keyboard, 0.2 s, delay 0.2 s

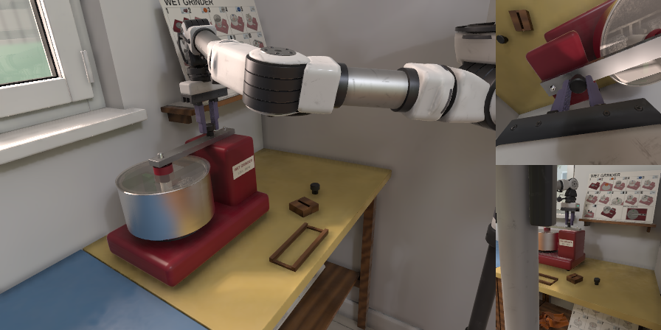R -120 228 832, -1 100 0, -72 0 -69, 29. Base. Camera 498, -3 38 92, 100 8 0

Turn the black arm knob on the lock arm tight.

> z11
